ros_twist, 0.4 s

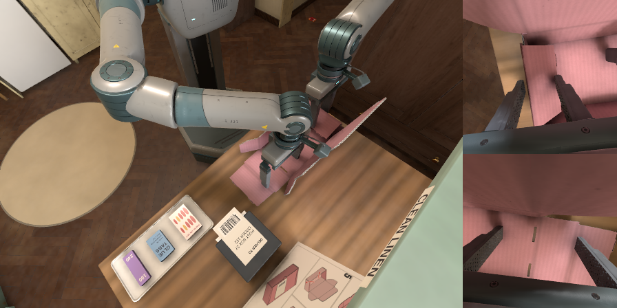R 711 -87 16, 7 2 -100, 21 -98 0, 126. L 638 106 50, 13 4 -99, 21 -98 -1, 52. Base. Camera 870 -313 633, -41 18 -89, 51 86 -6

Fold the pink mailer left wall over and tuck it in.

right_twist: {linear: {x: -0.001, y: -0.001, z: 0.001}, angular: {x: 0.00, y: 0.00, z: 0.00}}
right_gripper: {position: 0.126}
left_twist: {linear: {x: -0.019, y: 0.010, z: -0.034}, angular: {x: 0.17, y: -0.73, z: -0.01}}
left_gripper: {position: 0.032}
cmd_vel: {linear: {x: 0.000, y: 0.000}, angular: {z: 0.000}}
